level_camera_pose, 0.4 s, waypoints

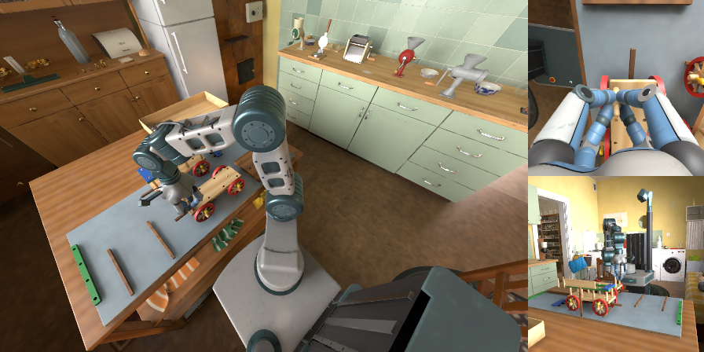R -273 569 318, 0 100 1, -5 -1 100, 7, tips 0 -12 157, 13 0 157, 0 14 157, -13 0 157. Base. Camera 1489, 0 79 62, 100 0 0
R432642329500600501495499600007t500500500i500500500m500500500r500500500 B500500500

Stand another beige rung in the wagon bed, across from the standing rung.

R432642329500600501495499600026t500487500i512500500m500512500r488500500
